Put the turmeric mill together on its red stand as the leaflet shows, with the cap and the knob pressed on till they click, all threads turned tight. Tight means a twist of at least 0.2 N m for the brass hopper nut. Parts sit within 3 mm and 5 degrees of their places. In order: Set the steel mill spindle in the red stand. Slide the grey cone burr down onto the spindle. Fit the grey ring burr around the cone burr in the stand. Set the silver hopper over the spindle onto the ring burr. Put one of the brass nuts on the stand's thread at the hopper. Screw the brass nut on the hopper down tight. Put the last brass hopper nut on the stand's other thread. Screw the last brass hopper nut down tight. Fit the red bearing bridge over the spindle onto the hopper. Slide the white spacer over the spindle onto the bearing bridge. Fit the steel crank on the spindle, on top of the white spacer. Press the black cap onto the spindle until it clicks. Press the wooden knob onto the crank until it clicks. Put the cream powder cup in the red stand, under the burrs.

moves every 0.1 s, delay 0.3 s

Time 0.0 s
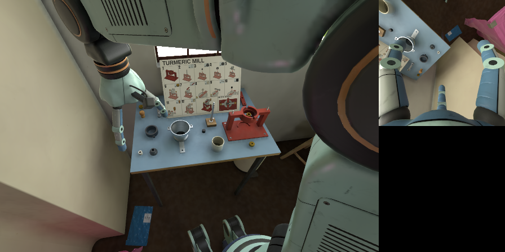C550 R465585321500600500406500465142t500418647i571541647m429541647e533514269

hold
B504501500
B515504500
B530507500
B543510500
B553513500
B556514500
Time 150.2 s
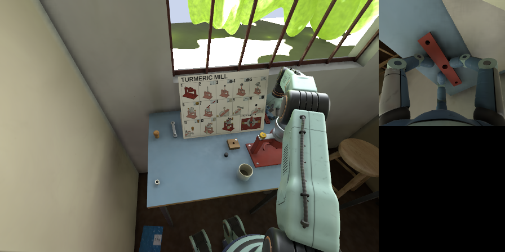C550 R609671409495600499448498585030t500475633i522512633m484508633e580585332

hold
R500501500m507499497
Rm506500497
hold
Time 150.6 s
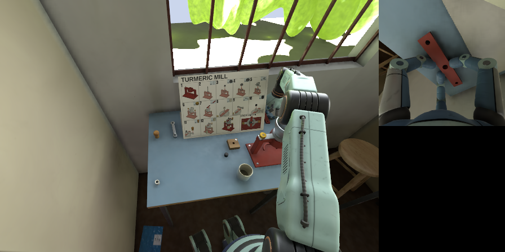C550 R609672409495600499448498585023t500480631i521512632m486504630e580585332

hold
hold
R500502500
hold
R500501500
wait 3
R503492501
R506482501
R509470501
R511462501
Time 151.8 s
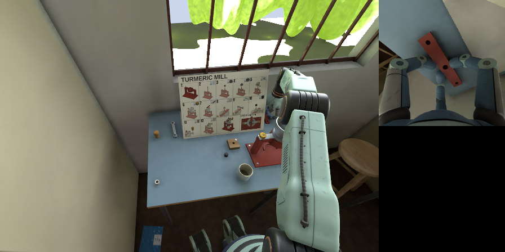C550 R609671409494600499448498585022t500481631i521512632m486503630e581585332

R513455501
R514451500
R511448493
R506449485
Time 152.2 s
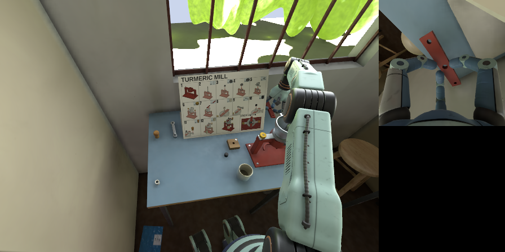C550 R614655409495600499448498585022t500481631i521512632m486503630e583582330

R500452475500499500500
R493459466500498500500m506502497
R488465459499498500500
R485470456499498500500
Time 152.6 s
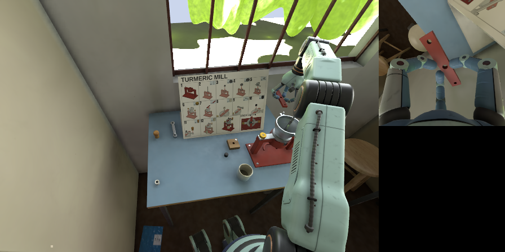C550 R617634403495600499447498585022t500481631i521512632m486503630e583566325

R484471454499497500500
R484471455
R484471455499498501500
R484472456499497501500m507502497
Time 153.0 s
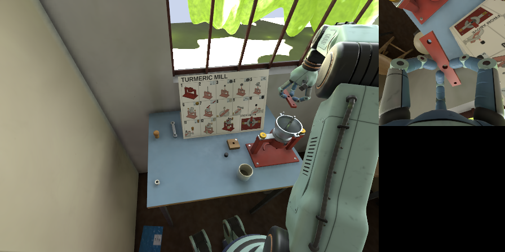C550 R611620384495600499444498583022t500481631i521512632m486503630e574539310

R484473456
R484474457499498500500
R486482462499498500500i490493495
R489493468499498500500
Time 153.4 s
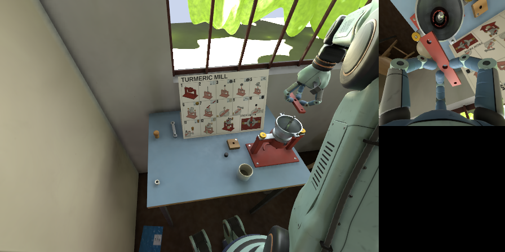C550 R603608365494600499442497581022t500481631i521512632m487503630e564523293

R494507481
R498515493
R500512500
hold
